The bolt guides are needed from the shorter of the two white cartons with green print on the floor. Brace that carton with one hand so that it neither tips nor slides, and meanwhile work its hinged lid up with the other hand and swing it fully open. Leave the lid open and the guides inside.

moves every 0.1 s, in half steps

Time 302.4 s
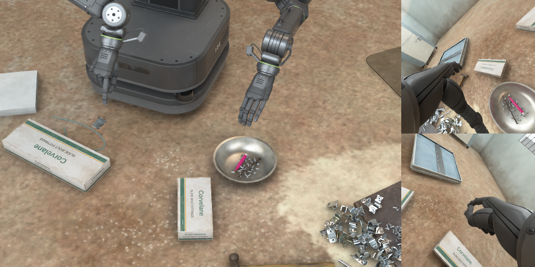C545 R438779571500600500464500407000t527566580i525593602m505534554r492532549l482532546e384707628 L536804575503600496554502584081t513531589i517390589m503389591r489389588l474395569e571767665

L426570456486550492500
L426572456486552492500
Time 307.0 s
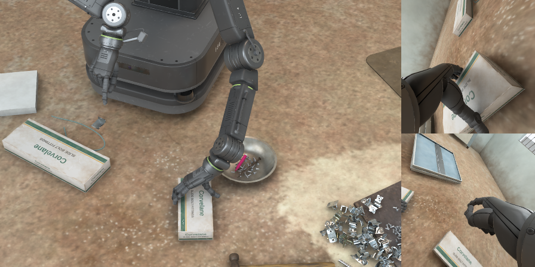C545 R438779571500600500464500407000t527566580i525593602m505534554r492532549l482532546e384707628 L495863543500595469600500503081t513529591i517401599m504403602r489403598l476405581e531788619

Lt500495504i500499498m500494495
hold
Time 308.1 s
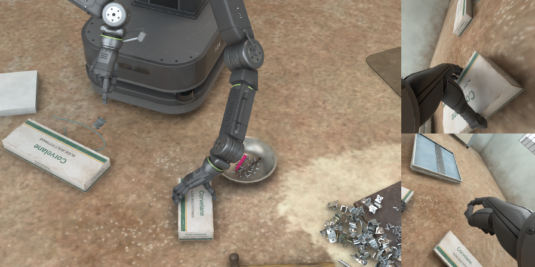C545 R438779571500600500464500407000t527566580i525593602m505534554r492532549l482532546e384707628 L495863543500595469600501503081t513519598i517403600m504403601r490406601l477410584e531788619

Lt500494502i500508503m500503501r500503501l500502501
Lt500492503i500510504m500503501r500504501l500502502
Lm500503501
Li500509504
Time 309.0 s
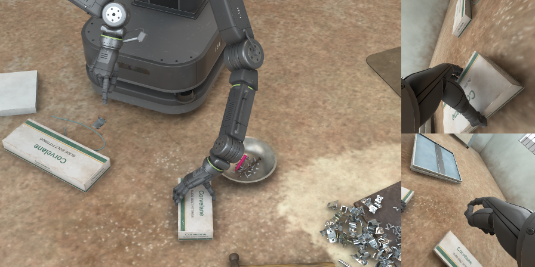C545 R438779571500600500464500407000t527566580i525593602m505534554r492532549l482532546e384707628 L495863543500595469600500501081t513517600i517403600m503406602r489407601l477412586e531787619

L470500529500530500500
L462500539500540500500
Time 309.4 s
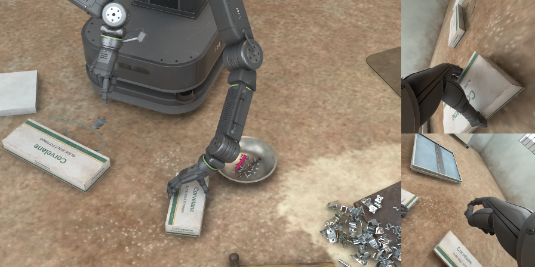C545 R438779571500600500464500407000t527566580i525593602m505534554r492532549l482532546e384707628 L490863548494595469598500482081t513518600i517403600m503406602r489407601l477412586e530788619

L452500553500554500500
L454500552500554500500
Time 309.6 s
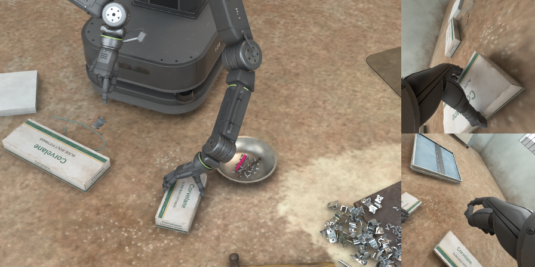C545 R437779571500600500464500407000t527566580i525593602m505534554r492532549l482532546e384707628 L486863552490595470595500469081t513518600i517403600m503406602r489408601l477412586e530788619

L454500552500554500500
L456500554500554500500
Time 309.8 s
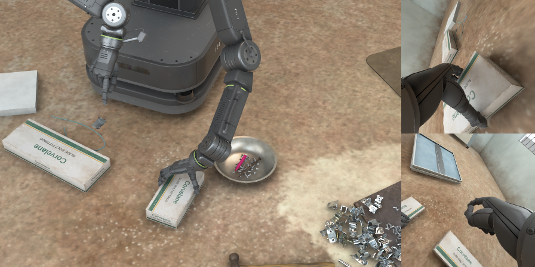C545 R438779571500600500464500407000t527566580i525593602m505534554r492532549l482532546e384707628 L483863556486595472590500455081t513518600i517403600m503406602r489408601l477412586e529788618

L458500554500554500500
L461502555500556500500
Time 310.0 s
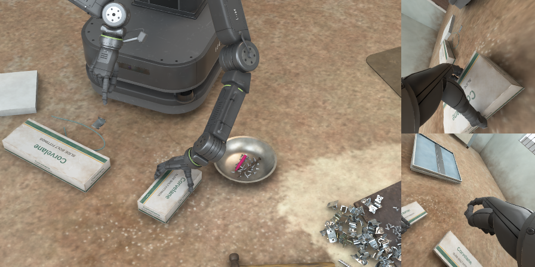C545 R438779571500600500464500407000t527566580i525593602m505534554r492532549l482532546e384707628 L479863560482595474582500443081t513518600i517403600m503407602r489408601l477412586e528788618

L463500555500556500500e485494484
L463500555500556500500e490488477
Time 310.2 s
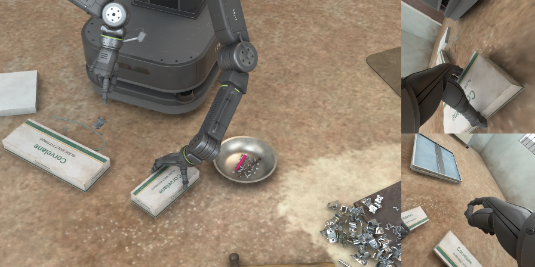C545 R438779571500600500464500407000t527566580i525593602m505534554r492532549l482532546e384707628 L476863565479595477573500432081t513518600i517403600m503407602r489408601l477412586e526788617

L465500555500554500500t499494502i501510504m500502501r501504501e493482473
L467500556502554500500e491480471
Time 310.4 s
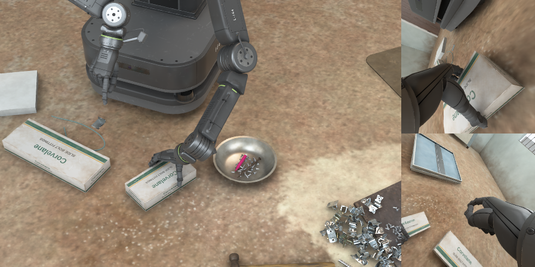C545 R438779571500600500464500407000t527566580i525593602m505534554r492532549l482532546e384707628 L473863569475595480562500422081t513518600i517403600m503407602r489408601l477412586e526787615

L469502556502554500500e489478469
L473502555500554500500e489478469
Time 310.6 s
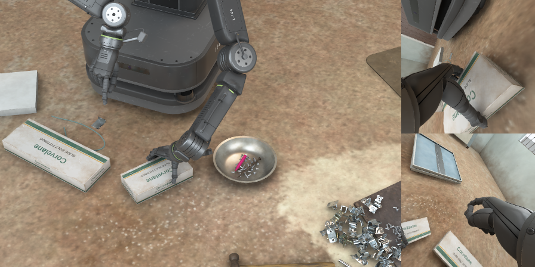C545 R438779571500600500464500407000t527566580i525593602m505534554r492532549l482532546e384707628 L471863572474595483554500416081t513518600i517403600m503407603r490408601l477412586e526785613

L475502555500554500500e487478470
L475502557500554500500e483478470
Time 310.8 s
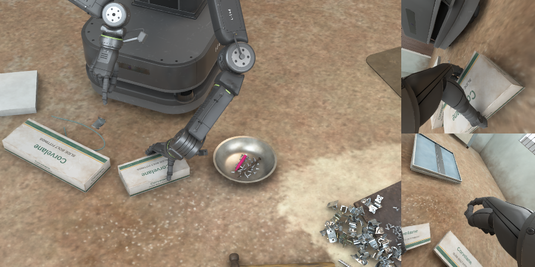C545 R438779571500600500464500407000t527566580i525593602m505534554r492532549l482532546e384707628 L469863576471595487541500409081t513518600i517403600m503407603r490408601l477412586e525783611

L477502557500554500500e481478471
L482502552500548500500e479480473
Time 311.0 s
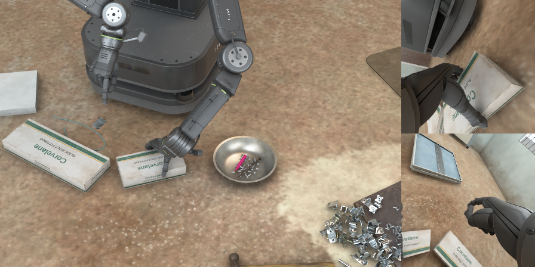C545 R438779571500600500464500407000t527566580i525593602m505534554r492532549l482532546e384707628 L467863581470595491528500404081t513518600i517403600m503407603r490408601l477412586e524781608

L485502545500542498500e480484477
L490502534500534498500e483488483
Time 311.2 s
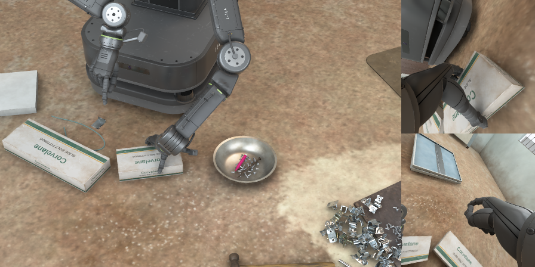C545 R438779571500600500464500407000t527566580i525593602m505534554r492532549l482532546e384707628 L466863585469595495515500401081t513518600i517403600m503407603r490408601l477412586e522780606

L492502526500524500500e486492488
L495502517500514500500
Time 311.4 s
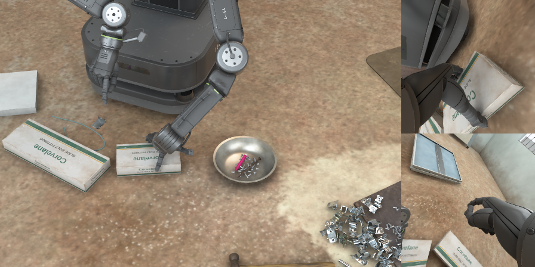C545 R438779571500600500464500407000t527566580i525593602m505534554r492532549l482532546e384707628 L465863587469595498506500400081t513518600i517403600m503407603r490408601l477412586e522779605

hold
L499502504500504500500
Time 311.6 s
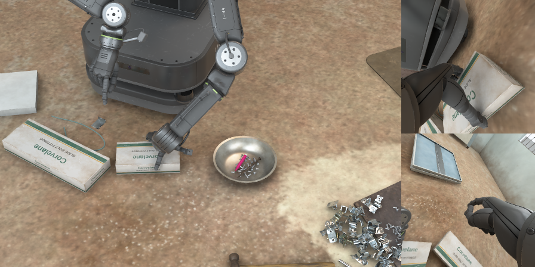C545 R438779571500600500464500407000t527566580i525593602m505534554r492532549l482532546e384707628 L465863588469595499503500400081t513518600i517403600m503407603r490408601l477412586e521779605

hold
hold
